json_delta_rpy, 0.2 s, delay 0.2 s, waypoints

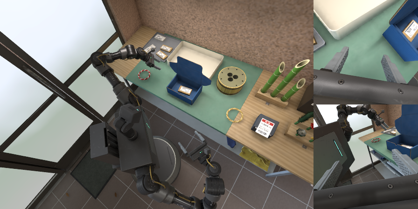R 355 -84 240, -34 94 -7, 94 34 -5, 110. L 328 606 141, 62 -14 -77, -17 -98 3, 73. Base. Camera 275 -332 1217, -4 47 -88, 96 -23 -17

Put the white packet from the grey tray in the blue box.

{"right": {"position": {"x": 0.3, "y": 0.2, "z": -0.1}}, "left": {"position": {"x": -22.9, "y": 124.8, "z": -11.6}, "rotation": {"roll": 0.5, "pitch": -0.8, "yaw": 5.3}}, "base": {"forward": 0.1, "left": 0.0, "turn_left": 0.0}}
